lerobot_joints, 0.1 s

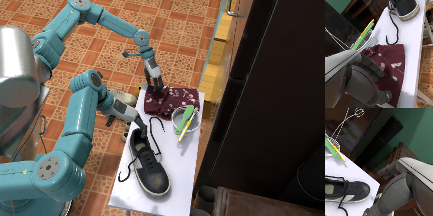R joints 137 1 -86 103 -103 96 -78, 505 77 883, 0 0 -100, 100 0 0, 96, tips 15 -12 123, 21 106 124, 4 106 125. L joints -39 86 40 92 126 -42 -63, 506 487 639, 4 -4 -100, -77 64 -5, 35, tips 15 -21 124, 21 -71 126, 4 -72 125. Torso joints 61. Camera 698 -523 1807, -8 61 -79, 97 22 6
{"right_j1.pos": 136.6, "right_j2.pos": 0.7, "right_j3.pos": -86.4, "right_j4.pos": 103.4, "right_j5.pos": -102.7, "right_j6.pos": 96.4, "right_j7.pos": -78.5, "right_grip.pos": 100, "right_thumb_x.pos": 15.0, "right_thumb_y.pos": -12.0, "right_thumb_z.pos": 123.1, "right_index_x.pos": 21.2, "right_index_y.pos": 105.6, "right_index_z.pos": 124.3, "right_middle_x.pos": 4.0, "right_middle_y.pos": 106.3, "right_middle_z.pos": 125.3, "left_j1.pos": -39.1, "left_j2.pos": 86.4, "left_j3.pos": 40.4, "left_j4.pos": 92.2, "left_j5.pos": 125.5, "left_j6.pos": -42.1, "left_j7.pos": -63.0, "left_grip.pos": 37, "left_thumb_x.pos": 15.3, "left_thumb_y.pos": -21.4, "left_thumb_z.pos": 124.3, "left_index_x.pos": 21.1, "left_index_y.pos": -71.3, "left_index_z.pos": 125.6, "left_middle_x.pos": 4.3, "left_middle_y.pos": -72.3, "left_middle_z.pos": 125.1, "t1.pos": 60.9}

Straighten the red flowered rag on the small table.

{"right_j1.pos": 136.6, "right_j2.pos": 0.7, "right_j3.pos": -86.4, "right_j4.pos": 103.4, "right_j5.pos": -102.7, "right_j6.pos": 96.4, "right_j7.pos": -78.5, "right_grip.pos": 100, "right_thumb_x.pos": 15.0, "right_thumb_y.pos": -12.0, "right_thumb_z.pos": 123.1, "right_index_x.pos": 21.2, "right_index_y.pos": 105.6, "right_index_z.pos": 124.3, "right_middle_x.pos": 4.0, "right_middle_y.pos": 106.3, "right_middle_z.pos": 125.3, "left_j1.pos": -39.9, "left_j2.pos": 88.6, "left_j3.pos": 37.0, "left_j4.pos": 88.9, "left_j5.pos": 132.5, "left_j6.pos": -41.0, "left_j7.pos": -70.9, "left_grip.pos": 36, "left_thumb_x.pos": 14.8, "left_thumb_y.pos": -24.7, "left_thumb_z.pos": 123.8, "left_index_x.pos": 21.1, "left_index_y.pos": -68.5, "left_index_z.pos": 125.1, "left_middle_x.pos": 4.3, "left_middle_y.pos": -71.5, "left_middle_z.pos": 125.1, "t1.pos": 60.9}
